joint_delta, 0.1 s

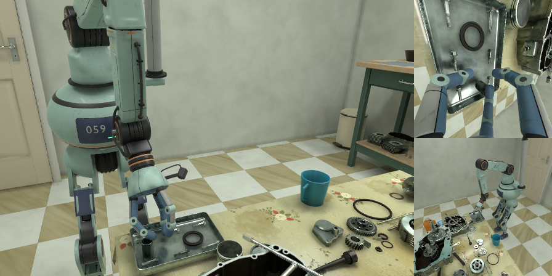R joints -11 60 123 2 -45 37, 456 93 43, 58 10 -81, 73 -50 46, 37, tips 0 -28 147, 24 14 147, -10 21 143. Torso joints 291. Camera 988 -1 474, -87 34 -36, 36 93 0

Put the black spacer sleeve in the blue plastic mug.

R508489507483511505522t500500499i500500499m455495507
